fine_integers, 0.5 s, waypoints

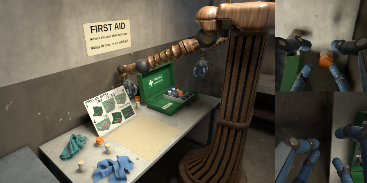R 348 -551 988, 0 0 -100, 79 62 0, 52, tips 0 -19 179, 52 0 179, 0 52 179, -17 0 179. L 798 145 926, -10 -22 -97, 81 55 -21, 64, tips 0 42 179, 42 0 179, 0 -42 179, -41 0 179. Base. Camera -279 1429 1678, 56 -73 -40, -81 -59 -5
34775,-55066,98847,-13696,-28249,10,5189,0,-1942,17907,5245,22,17896,20,5207,17854,-1728,-8,17886,79794,14506,92571,14344,27568,-3756,6387,0,4179,17907,4166,15,17886,-11,-4168,17886,-4146,26,17893,0,0,0

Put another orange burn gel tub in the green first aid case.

34778,-55059,98847,-13696,-28248,12,5253,0,-1929,17900,5235,30,17903,29,5197,17860,-1682,-22,17893,80373,11936,88562,14283,27538,-3696,6463,0,4236,17911,4217,14,17886,-11,-4219,17886,-4134,26,17898,-2,-45,0
